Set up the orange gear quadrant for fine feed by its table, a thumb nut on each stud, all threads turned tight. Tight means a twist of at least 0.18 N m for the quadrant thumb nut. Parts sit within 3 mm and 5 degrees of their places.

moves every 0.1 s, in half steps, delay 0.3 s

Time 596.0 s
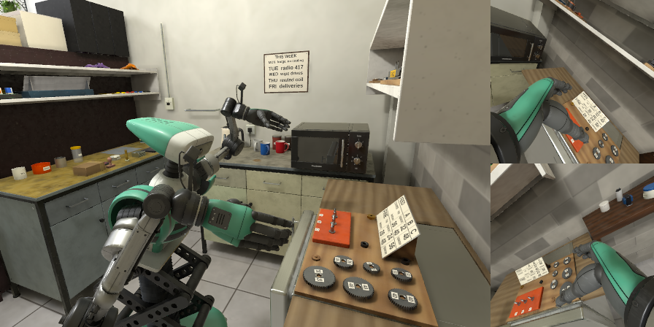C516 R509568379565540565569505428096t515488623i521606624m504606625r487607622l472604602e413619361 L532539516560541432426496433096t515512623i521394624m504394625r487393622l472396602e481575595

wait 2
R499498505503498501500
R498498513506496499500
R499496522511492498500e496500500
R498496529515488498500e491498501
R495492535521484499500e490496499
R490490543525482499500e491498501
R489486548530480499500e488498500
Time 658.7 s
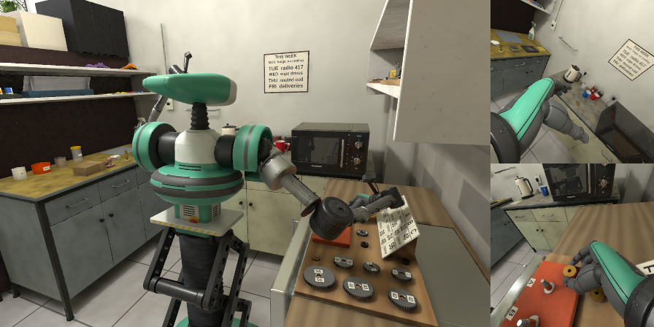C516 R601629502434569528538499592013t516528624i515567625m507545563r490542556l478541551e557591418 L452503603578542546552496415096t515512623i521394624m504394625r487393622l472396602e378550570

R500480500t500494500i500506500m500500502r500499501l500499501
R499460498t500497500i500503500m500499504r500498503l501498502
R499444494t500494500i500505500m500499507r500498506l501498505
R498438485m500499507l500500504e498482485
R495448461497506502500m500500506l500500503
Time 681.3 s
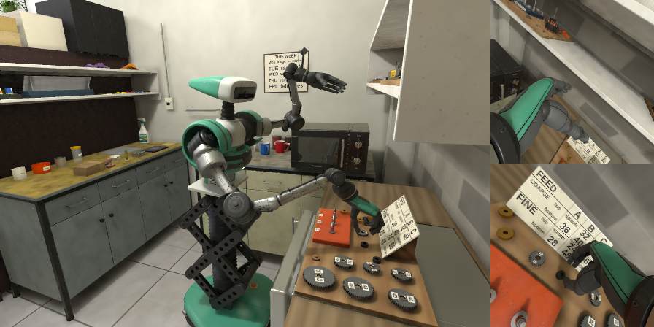C516 R599621452503600499598496479030t515525624i523570625m506570625r490540565l479539559e492599455 L600503559545542421414496449096t515512623i521394624m504394625r487393622l472396602e569550633

R500542500
R501544502
R500540500
R502528499
R502514499
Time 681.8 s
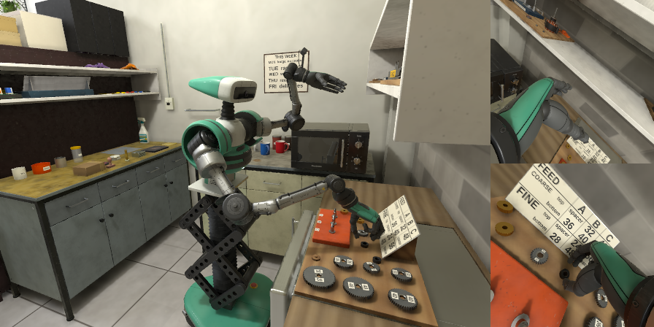C516 R599628452504600499598496479034t515523624i523572625m506572625r490540566l478539560e491600456 L600503559545542421414496449096t515512623i521394624m504394625r487393622l472396602e569550633

R500504500
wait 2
R500504500
R500506500
Rt500500501
hold
Rt500499501
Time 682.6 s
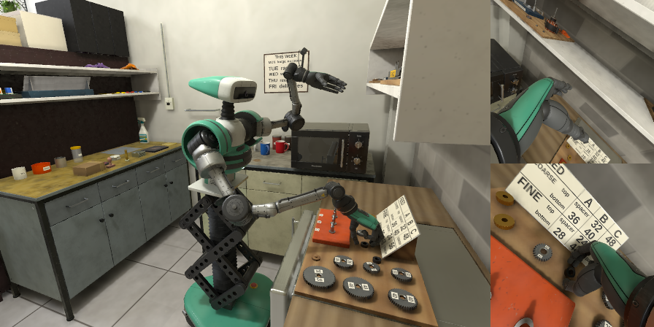C516 R599633452504600499598496479034t515522624i523572625m506572625r490540566l478539560e490602457 L600503559545542421414496449096t515512623i521394624m504394625r487393622l472396602e569550633

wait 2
R499504498
R499500498t500503500i500498500m500498500
Rt500506500i500496500m500496500
Ri500496500m500496500
R500502500t500507499i500496500m500496500
Rt500507499i500496500m500496500
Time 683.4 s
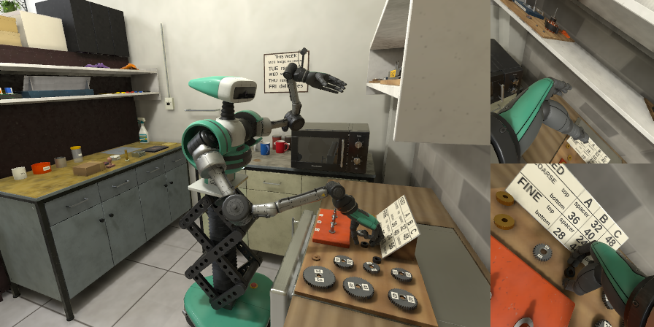C516 R599633452503600499598496479032t515523625i523571625m506571625r490540566l478539560e490602457 L600503559545542421414496449096t515512623i521394624m504394625r487393622l472396602e569550633

Ri500496500m500496500
Ri500496500m500495500
Rt500499500i500496500m500501500
Ri500496500m500501500
Ri500495500
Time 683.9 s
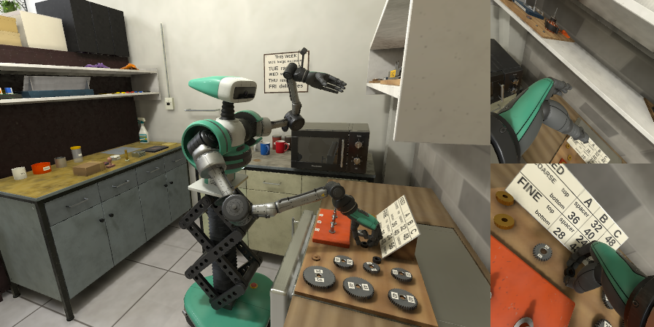C516 R599633452504600499598496479021t515529625i523564625m506565625r490540566l478539560e490602457 L600503559545541421414496449096t515512623i521394624m504394625r487393622l472396602e569550633

Rt500504499i500499499m500497499
Rt501509498i500499499m500495499r500500498l501501498
Rt501512497i500499499m500494498r500500497
Ri499497499r500500497l501500497
Rr500500497l501500497
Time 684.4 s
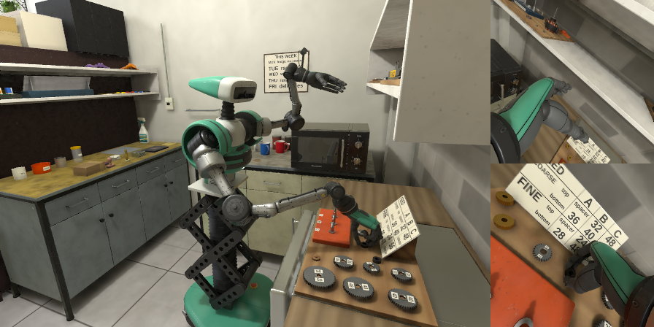C516 R599633452504600499598496479019t515529624i524560625m507565625r490540566l478539560e490602457 L600503559545542421414496449096t515512623i521394624m504394625r487393622l472396602e569550633

R502496499r500500497
R499478498r500500497l500500498
R496456500t500509498r500500497l500500498
R485436509500504500500e497484483
R469428523500510500500r500501497l500501498
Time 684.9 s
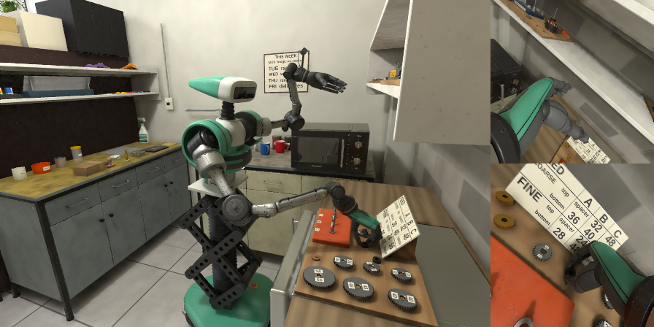C516 R599633452504600499598496479017t515531624i523560625m507565625r490540562l479539556e490602457 L600503559545542421414496449096t515512623i521394624m504394625r487393622l472396602e569550633

R442440544500516500500
R419460560500518500500
R416474562501518502500r499501498l500501498
R426478555501514502500
R448486538501508502500
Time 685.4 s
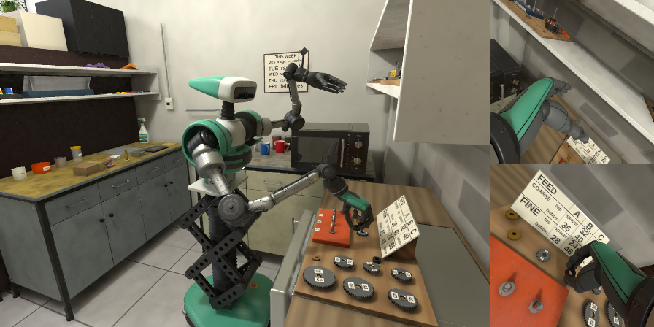C516 R590618458504600499596496471017t515531624i523560625m507565625r490541558l479540553e488600454 L600503559545542421414496449096t515512623i521394624m504394625r487393622l472396602e569550633

R471494522501504502500r500502499
R487498510
hold
hold
hold
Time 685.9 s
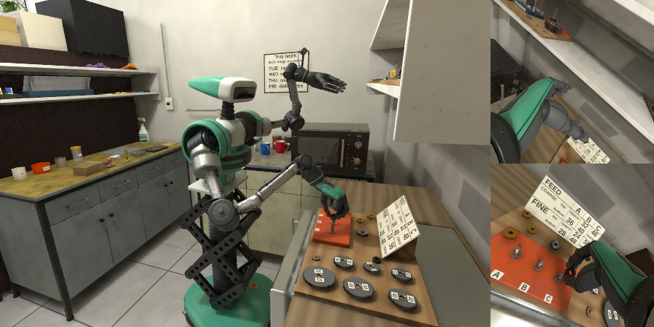C516 R576614468504600499593496462017t515531624i523560625m507565625r490543556l478541551e479604453 L600503559545541421414496449096t515512623i521394624m504394625r487393622l472396602e569550633

hold
R498512501
R496524500499500503500
R497530499
R499528498
R498528501
R498526501
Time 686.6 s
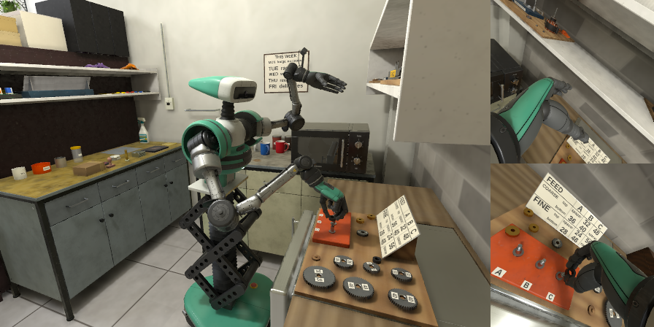C516 R576616468503600499593497462017t515531624i523560625m507565625r490543556l478541551e478605453 L600503559545542421414496449096t515512623i521394624m504394625r487393622l472396602e569550633

R497526499
R499526498
R499528498
R497528499500500500500
R497516499
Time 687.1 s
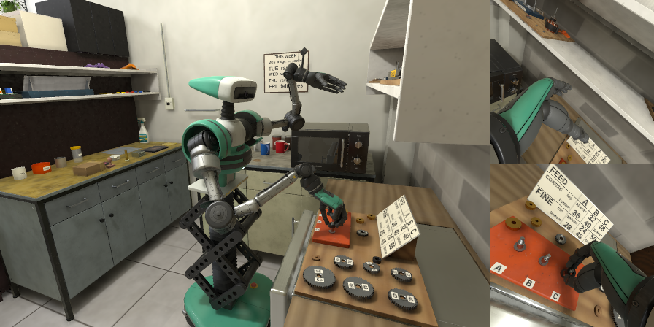C516 R576623468503600499593497462017t516531624i523560625m507565625r490543556l478541551e476607454 L600503559545542421414496449096t515512623i521394624m504394625r487393622l472396602e569550633

Rt500503499i500498500m499498500
hold
Ri500497499m500497499
Ri500498499m500498499
Rt500501500i500499500m500499500
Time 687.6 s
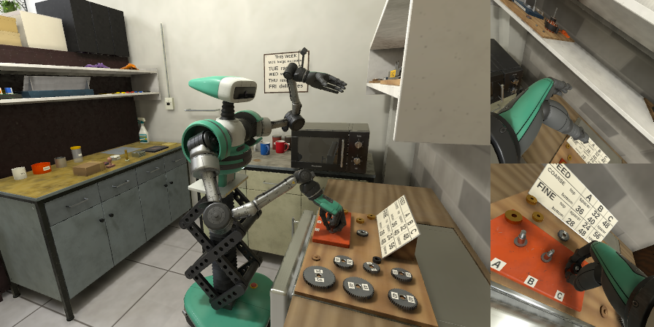C516 R575628468503600499593497462007t516538622i523558624m506561624r490543556l478541551e474608455 L600503559545542421414496449096t515512623i521394624m504394625r487393622l472396602e569550633

R500498500t500499500i500501500m500501500
Rt500498500i500502500m500502500
R500498500t500498500i500503500m500503500
Rt500497500i500503500m500503500
R500494500i500503500
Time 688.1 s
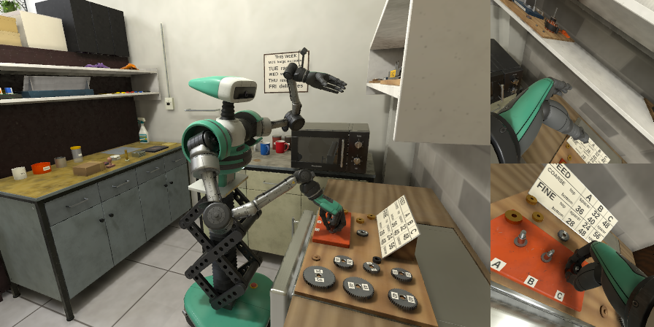C516 R575628468503600499593497462007t516538623i523558624m506561624r490543556l478541551e474608455 L600503559545542421414496449096t515512623i521394624m504394625r487393622l472396602e569550633

R500478500t500490501i500509501m500508501r500499502l501498503
R499458498t500484502i500515501m500513501r500498506l500498505
R503450489t500480502i500517501m500516501r500498504l500499504
R507458473i500512500r500498506l500500502
R517478443m500505500r500499505l501500502
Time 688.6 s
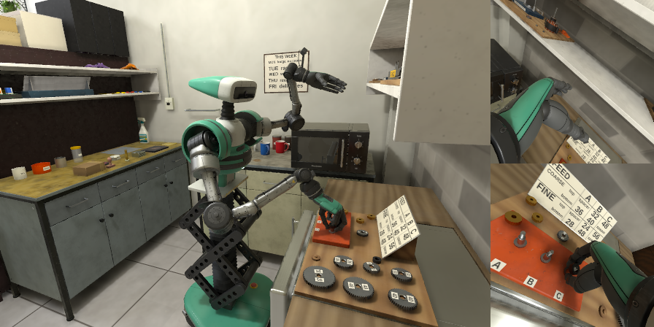C516 R575627468503600499593497462014t515534623i523562624m506564624r490543556l478541551e474608455 L600503559545542421414496449096t515512623i521394624m504394625r487393622l472396602e569550633

R526498415501500502500
R533510395
R534512385501500502500t500499500r500500501l500500502
R535514382501502502500r500500501
R534514385501502502500l500500502
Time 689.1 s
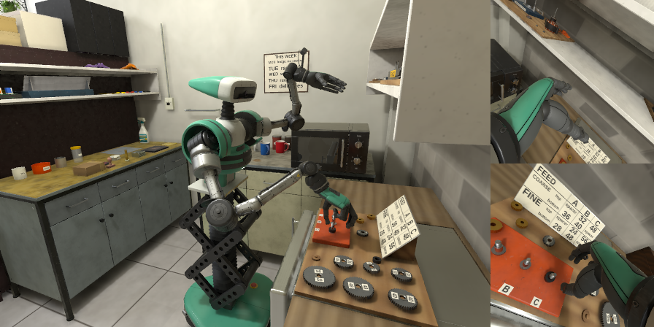C516 R579618457502600499593497463053t515513625i523581625m506581625r490540565l479539557e478603452 L600503559545541421414496449096t515512623i521394624m504394625r487393622l472396602e569550633

R532512397
R528508414
R517506443
R509502469
R504502486498500501500
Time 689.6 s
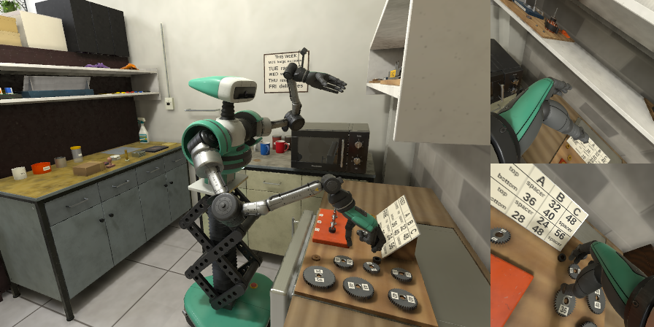C516 R588622428500600501592500462054t515512625i523581625m506581625r490540566l478539559e485597449 L600503559545542421414496449096t515512623i521394624m504394625r487393622l472396602e569550633

hold
hold
hold
hold
R498520501
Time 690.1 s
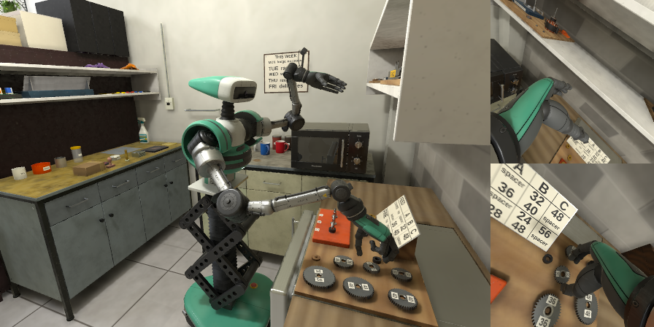C516 R590623420499600500592501462054t515512625i523581625m506581625r490540566l479539559e488594448 L600503559545542421414496449096t515512623i521394624m504394625r487393622l472396602e569550633

R497538502501498497500
R498544504
R500532500t500503500i500497500m500497500
R500520500t500505500i500495500m500495500
R500508500m500495500
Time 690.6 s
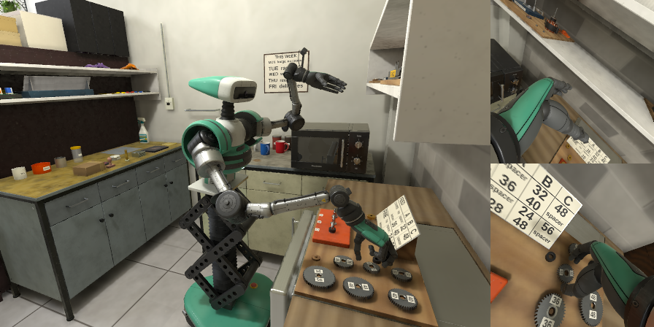C516 R590627420500600500593500462054t515512625i523581625m506581625r490540566l479539559e487595449 L600503559545542421414496449096t515512623i521394624m504394625r487393622l472396602e569550633

Rt500505500i500495500m500495500
Rt500505500i500495500m500495500
Rm500495500
Rt500505500i500496500m500498500
Rt500502499i501500500
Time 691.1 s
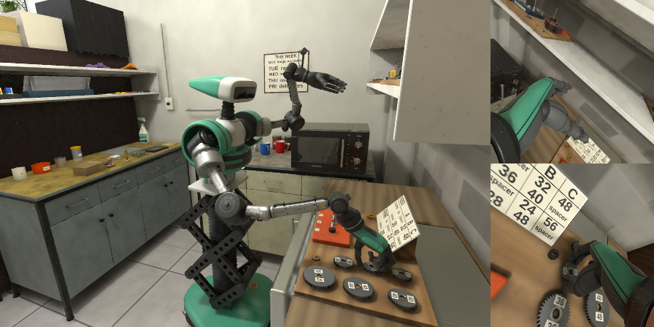C516 R590632420501600500593500463042t515518625i523575625m506575625r490540566l479539559e486597450 L600503559545542421414496449096t515512623i521394624m504394625r487393622l472396602e569550633

Rt500510498i500496499m500495498r500500499l500500499
Rt501519495i499492498m500491497r500500497l501500497
Rt501524494i498489498m500488496
Rr500500497
Rm500487496r500500497l501500498
Rt502523494l500500498
